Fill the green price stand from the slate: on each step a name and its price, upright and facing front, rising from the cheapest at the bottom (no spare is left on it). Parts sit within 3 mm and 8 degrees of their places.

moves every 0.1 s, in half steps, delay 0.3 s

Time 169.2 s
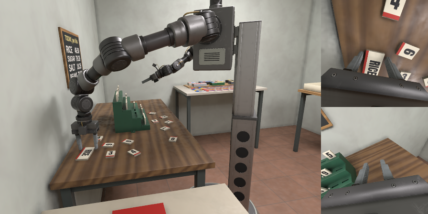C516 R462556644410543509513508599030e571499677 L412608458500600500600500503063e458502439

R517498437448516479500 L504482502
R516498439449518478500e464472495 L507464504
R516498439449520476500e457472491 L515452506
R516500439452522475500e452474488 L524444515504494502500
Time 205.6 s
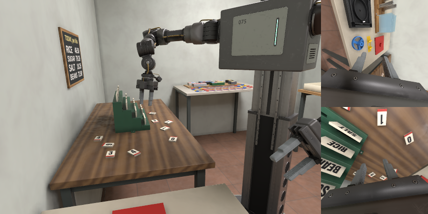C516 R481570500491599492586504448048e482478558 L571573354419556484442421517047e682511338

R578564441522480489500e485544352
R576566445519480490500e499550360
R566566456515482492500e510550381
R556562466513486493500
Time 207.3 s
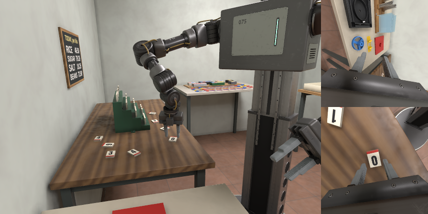C516 R512604477505598520597500476048e480503504 L571573354419556484442421517047e682511338

hold
hold
R500498500
R500490500
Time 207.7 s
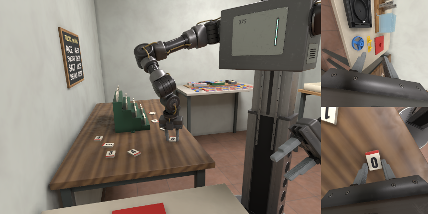C516 R512608477505598520597500476035e481505503 L571573354419556484442421517047e682511338

R500478500
R500456500
R502436501498502499500e487454507
R503410504497504496500e482432518
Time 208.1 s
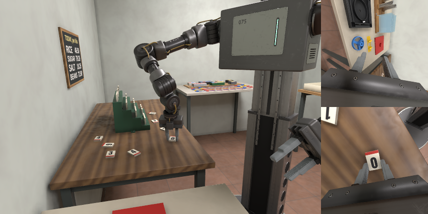C516 R512606477505598520597500476035e481504504 L571573354419556484442421517047e682511338

R503394508496508495500e480410526
R503380515493516492500e479396552
R505374525488524489500e483398588
R504382536482534486500
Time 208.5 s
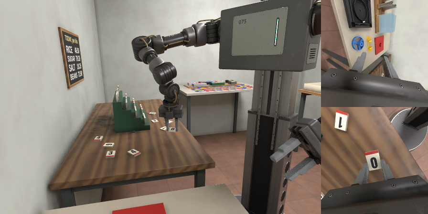C516 R512589478507598518596498473035e477490507 L571573354419556484442420517047e682511338

R498398542479540484500
R487422550477546488500
R477442553477546492500
R466460561478548500500
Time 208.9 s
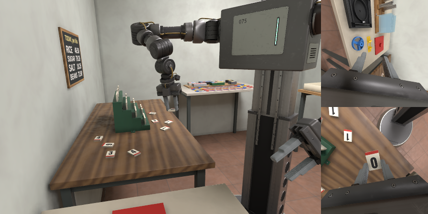C516 R513565484517598504588486454035e476473531 L571573353419556484442420516047e682510338

R457474565480546503500
R448484574482546509500
R441494582484542514500
R431500593485542519500
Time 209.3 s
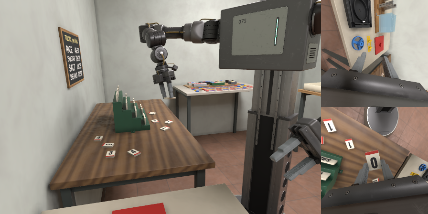C516 R506556496517597482568475431035e486473567 L571573354419556484442420517047e682510338

R428504600489540521500
R424508607491536525500e618538598
R423510609494534529500e618538584
R423510613497530532500e614538566
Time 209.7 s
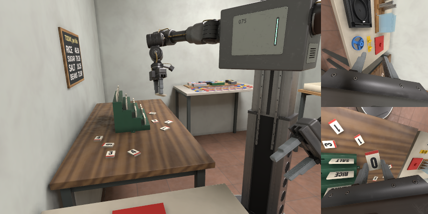C516 R493555514498595469548474416035e508479594 L571573354419556484442420517047e682510338

R424508616499526533500e608532552
R422506619500524534500e606532544
R424504619502522535500e593536529
R424504620505518539500e590538522
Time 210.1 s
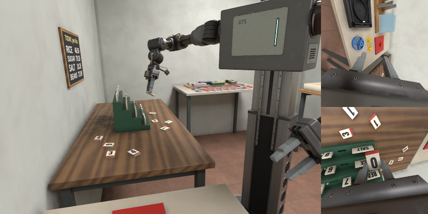C516 R477557538472591469534479408035e532487609 L571573354419556484442421517047e682511338

R424502620506516539500e581546513
R423502622508512540500e571550506
R421500617509510543500e557554498
R419502616511506544500e544554494
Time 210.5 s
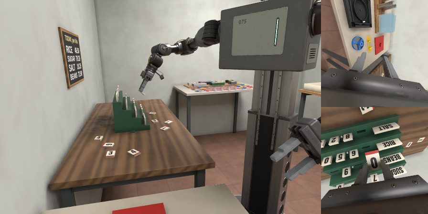C516 R462558563446581476525489404035e550495613 L571573354419556484442421517047e682511338

R422504606513504545500e527558487
R428508591513500540500e509558482
R434516569511498535500
R445520546509498525500e483552477
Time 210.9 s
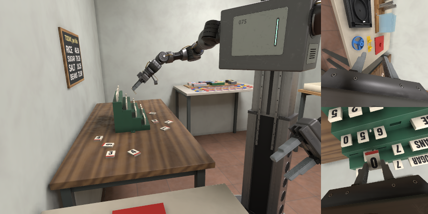C516 R446559586424563484522502402035e559506612 L571573354419556484442421517047e682511338

R456524524507498517500e477544479
R469518508504498509500
R481512501
hold
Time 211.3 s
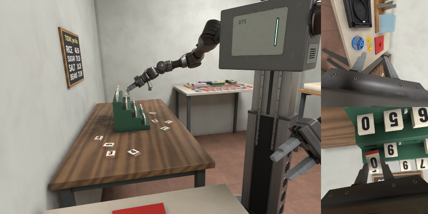C516 R435564597414548487522512403035e557516608 L571573354419556484442421517047e682511338

hold
hold
R498502499499500502500
R498508499
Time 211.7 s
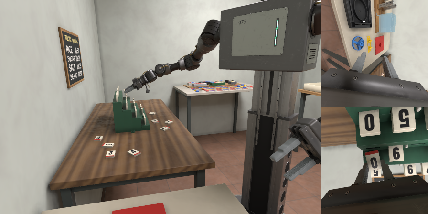C516 R433565597413547487522513403035e555518607 L571573354419556484442421517047e682511338

R500510500499500502500
R499508497
R497506496501500503500
R498506495500500504500
R500506496499500506500
